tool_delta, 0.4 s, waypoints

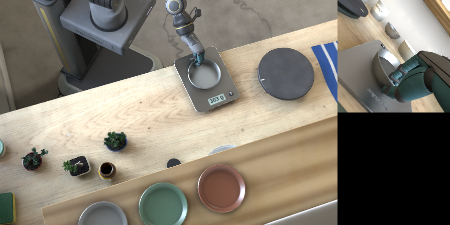R 151 1432 672, 14 93 -34, 45 -36 -82, 1, tips 13 32 104, 17 46 106, 5 45 105. Camera 2375, 3 95 32, 100 -3 0

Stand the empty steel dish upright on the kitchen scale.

R500500501500500500521t499487499i500512498m501512499
